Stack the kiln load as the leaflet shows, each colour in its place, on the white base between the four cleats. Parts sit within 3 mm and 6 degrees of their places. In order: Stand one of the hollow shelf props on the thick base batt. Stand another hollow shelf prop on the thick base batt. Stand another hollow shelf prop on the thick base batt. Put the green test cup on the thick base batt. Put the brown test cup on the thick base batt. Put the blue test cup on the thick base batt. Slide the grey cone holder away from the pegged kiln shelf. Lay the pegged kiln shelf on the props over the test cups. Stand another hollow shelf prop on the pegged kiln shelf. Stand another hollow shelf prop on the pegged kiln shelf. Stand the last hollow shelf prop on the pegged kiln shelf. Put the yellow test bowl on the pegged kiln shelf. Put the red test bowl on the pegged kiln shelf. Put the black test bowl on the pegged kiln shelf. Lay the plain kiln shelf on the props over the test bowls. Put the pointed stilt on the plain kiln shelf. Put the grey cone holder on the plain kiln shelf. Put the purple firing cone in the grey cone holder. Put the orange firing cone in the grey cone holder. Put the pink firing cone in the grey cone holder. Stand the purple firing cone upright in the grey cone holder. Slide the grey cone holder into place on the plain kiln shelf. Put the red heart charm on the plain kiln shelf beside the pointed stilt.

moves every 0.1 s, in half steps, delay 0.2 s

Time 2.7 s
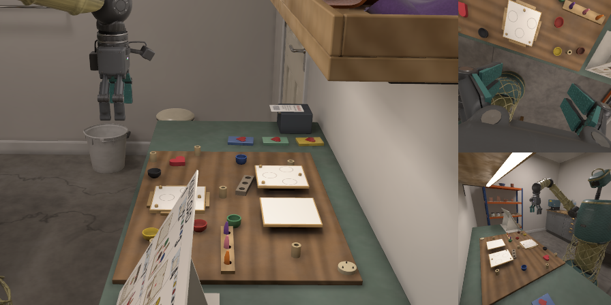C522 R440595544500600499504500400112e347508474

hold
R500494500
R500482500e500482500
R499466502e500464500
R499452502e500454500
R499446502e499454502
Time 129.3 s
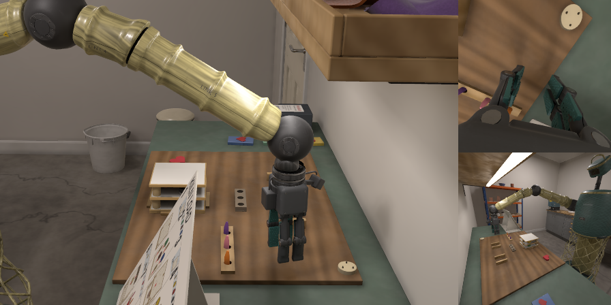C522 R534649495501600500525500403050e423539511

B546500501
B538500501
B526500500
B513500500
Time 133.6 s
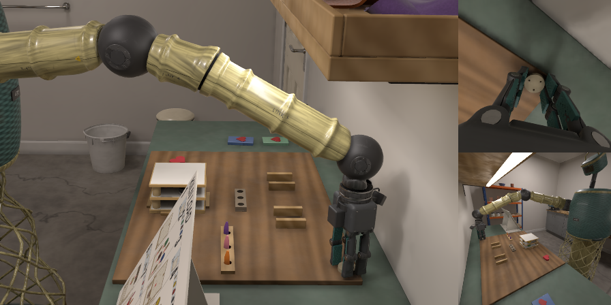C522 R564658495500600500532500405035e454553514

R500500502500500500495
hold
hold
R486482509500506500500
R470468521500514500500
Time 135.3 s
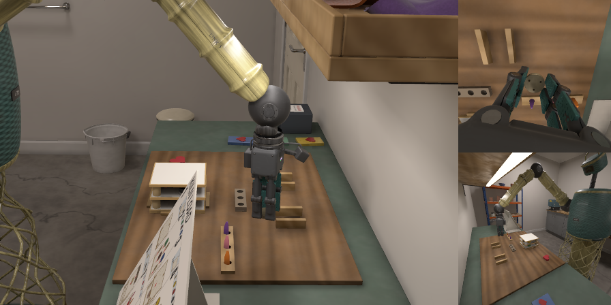C522 R518642528501600499464500407035e433495539

R413476566502538501500
R413476566502538501500
R415476565500538502500
R415476567500538502500
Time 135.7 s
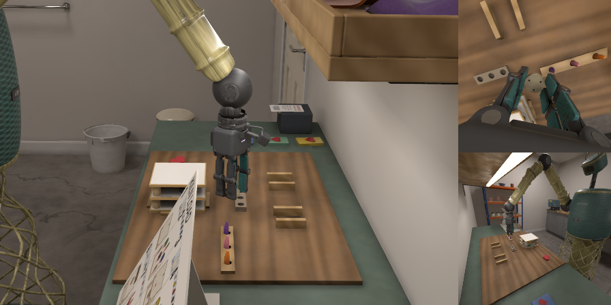C522 R499637542501600500439500421035e423483553

R413476568500538502500
R413478566500538502500
R415484565502538501500
R419492564502536501500
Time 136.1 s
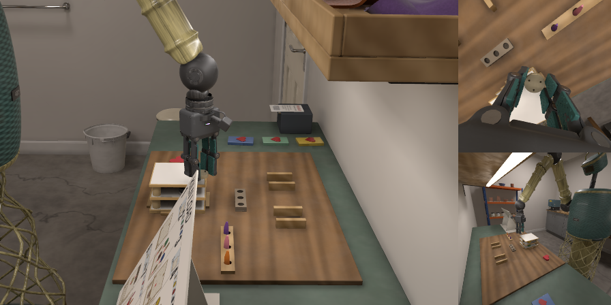C522 R480631556500600499419500441035e410474569

R440510549500526500500
R462528531500516500500
R483528516502508501500
R495520505
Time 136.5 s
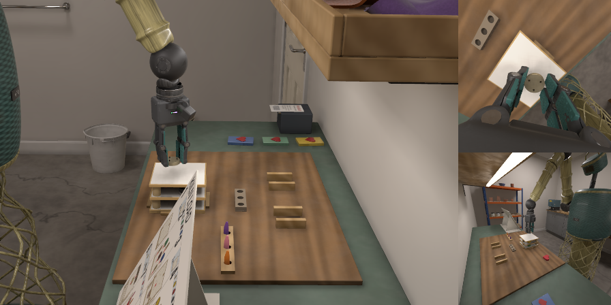C522 R465631567501600499408500461035e404471580

R500508500
R500504500
hold
hold
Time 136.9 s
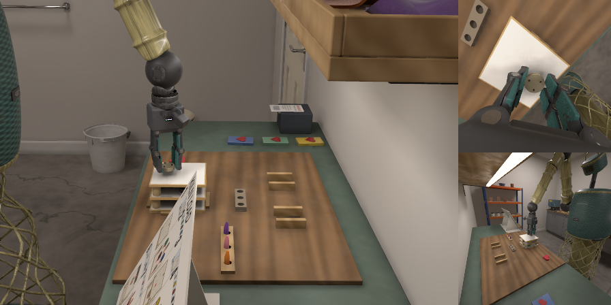C522 R464635568500600500407500463035e405472579

hold
hold
R500508502
R503518503
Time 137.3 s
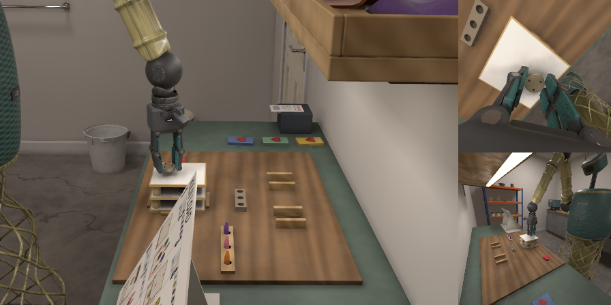C522 R464636568500600500407500463035e406473579

R503516503
R502508501500500500512
hold
hold
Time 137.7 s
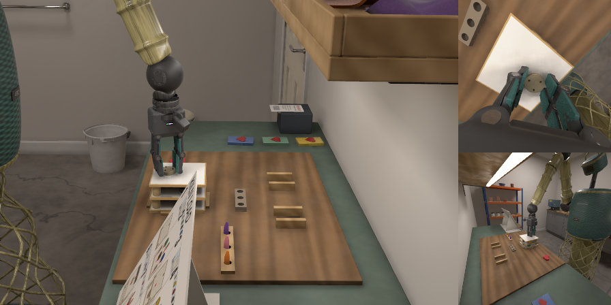C522 R464638569500600500407500463035e408474579

hold
hold
hold
R506482501
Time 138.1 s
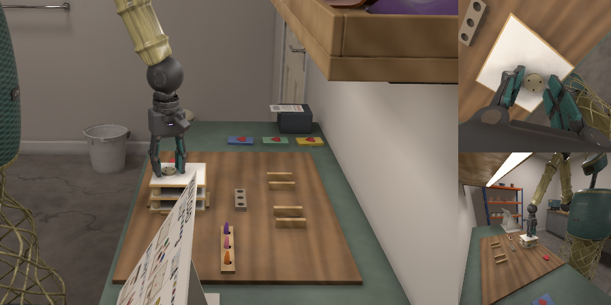C522 R464639569500600500407500463047e408474579

R518466500500504500500
R548466501500512500500
R579476502500518500493e517518519
R599492501500522500500e539530499
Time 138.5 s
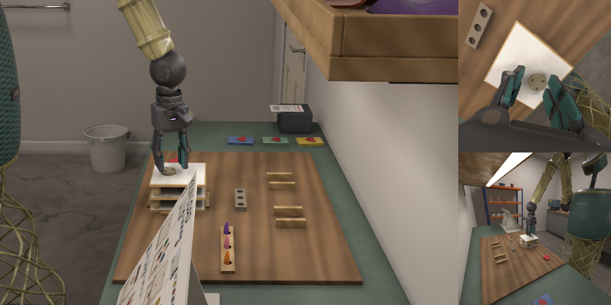C522 R469633569500600500406500467047e406474581

R602502499500524500500e548538495
R598508499500524500500e552546502
R597512502500522498500e555546489
R595528502500522498500e558554486
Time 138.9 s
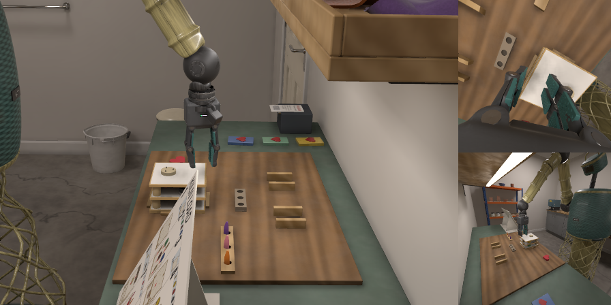C522 R490633569499600500401499483040e416482582

R586546498500520498500
R560562500500514498500
R533564502500508498500
R513552501
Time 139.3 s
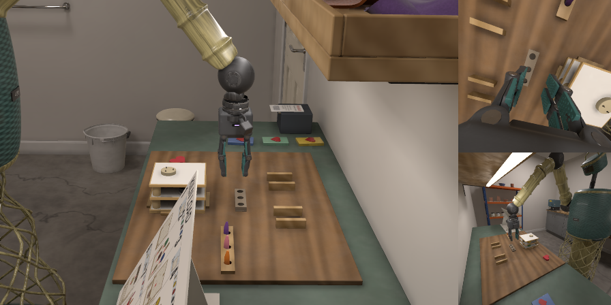C522 R508642569499600499400499497040e428494581

R504532499
R500516500
R499506502
hold
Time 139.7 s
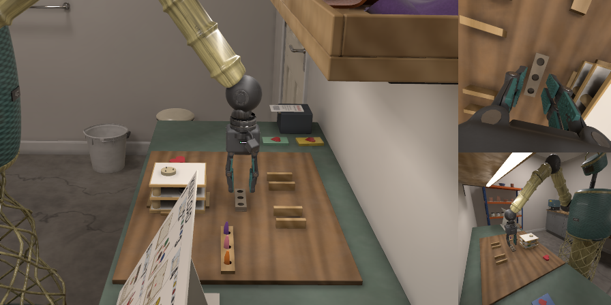C522 R510650569499600499400499498040e433500581

hold
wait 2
R498516499
R497532497
R497540497
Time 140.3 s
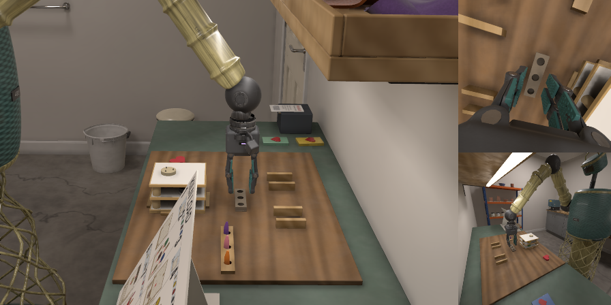C522 R510650569500600499400500498040e433501581

R500532498502502500500
R500520500
R498508500
hold
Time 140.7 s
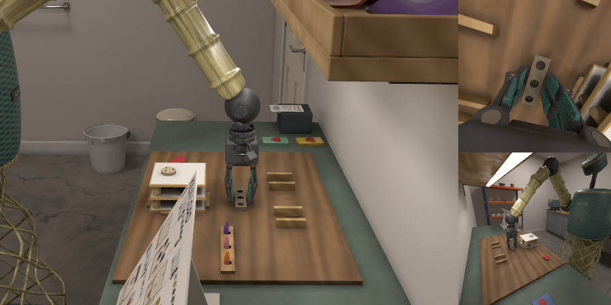C522 R510658568500600500400500499040e436505579

hold
R500500500500500500483
hold
hold
hold
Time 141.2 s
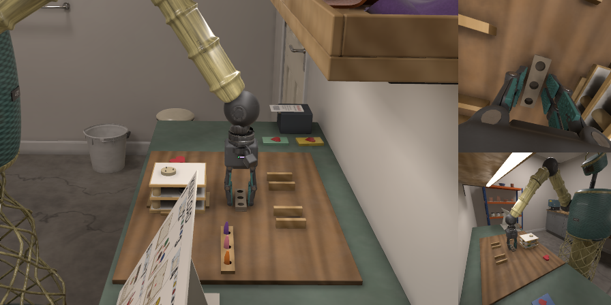C522 R509658568500600500400500499040e437505579

hold
hold
hold
R500498500500500500493
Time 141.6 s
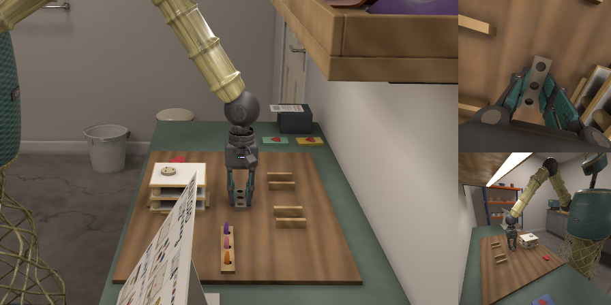C522 R509659568500600500400500499027e437505579

hold
R500498500500500500504
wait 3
R498480500
R496456501
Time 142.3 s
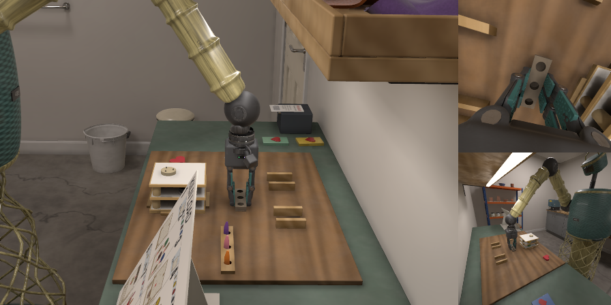C522 R510658568500600500400500499027e437505579

R486430501
R474416502
R451418503500498500500
R431432502
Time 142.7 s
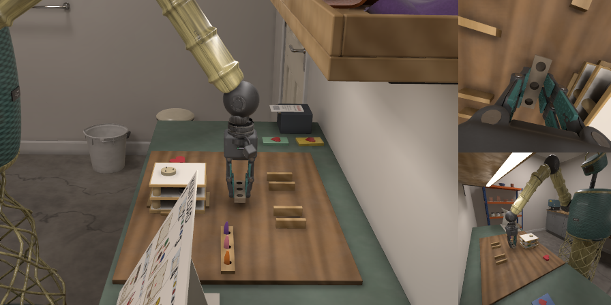C522 R508650568500600500400500499027e432499580

R416454501
R410470503
R420484502499498502500
R436492501
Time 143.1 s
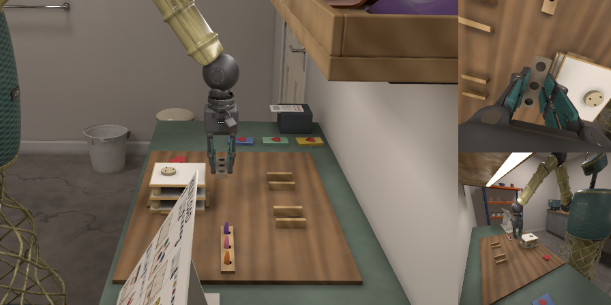C522 R495636569501600500400501498028e419485581

R461502501
R480508501
R492510500
R498508500
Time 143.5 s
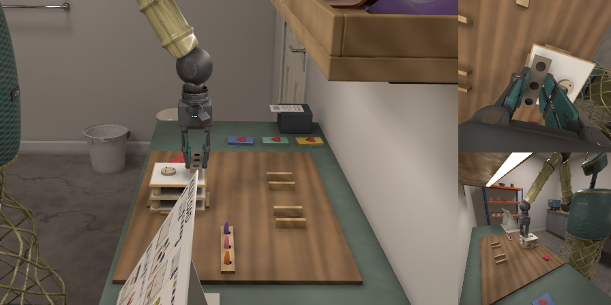C522 R481634569500600500400500497028e411478582

hold
R500502500
hold
hold
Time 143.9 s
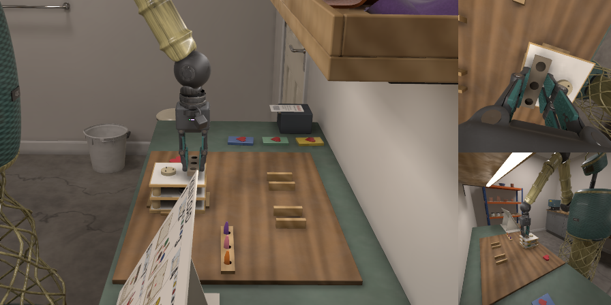C522 R480635569500600500400500497028e412479581

hold
R500510500
R500520500
R500518500
R500510500500500500510
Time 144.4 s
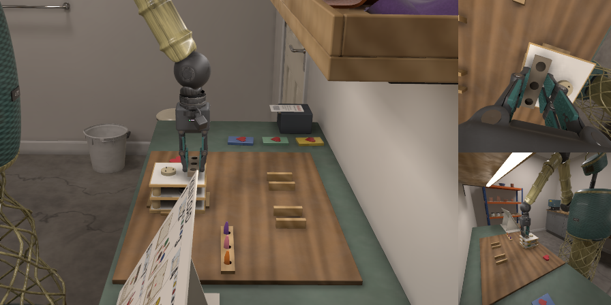C522 R480637569500600500400500497028e414480581

hold
hold
hold
hold
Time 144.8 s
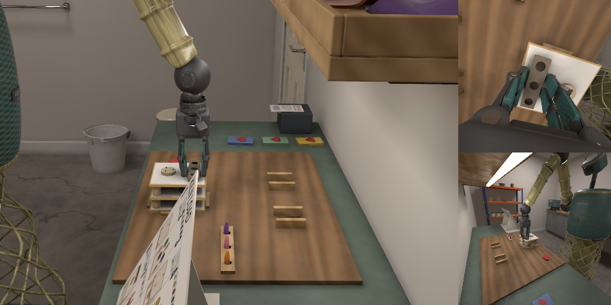C522 R480639569500600500400500497038e415481581

hold
R501478496
R508458484500500500496
R524458453
R542476424500500500493
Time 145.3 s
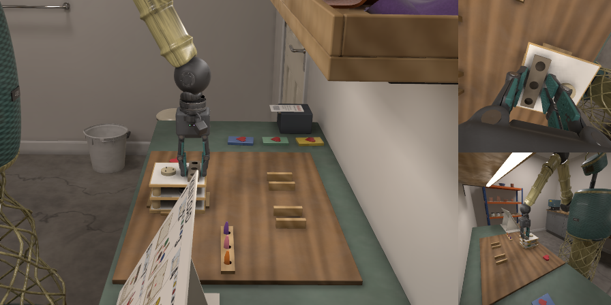C522 R481636568500600500400500497038e412478580

R552500406
R555514401500498500495
R549522404
R548526409
